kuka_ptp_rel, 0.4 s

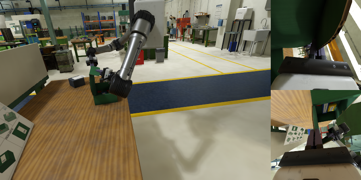R joints 48 39 -66 97 99 -63 -62, 473 -86 996, -17 71 -68, -97 -23 1, 2. L joints 25 38 -87 117 -85 -66 7, 383 70 1018, 90 -34 29, -33 -7 94, 2. Torso joints 472. Base. Camera 77 1099 1332, 3 -90 -43, -100 -1 -6

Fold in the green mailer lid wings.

R: GRIP(0.5)
L: PTP_REL {A1 0.29, A2 -0.61, A3 -0.49, A4 -2.98, A5 -5.17, A6 -0.72, A7 2.37}
L: GRIP(0.0)
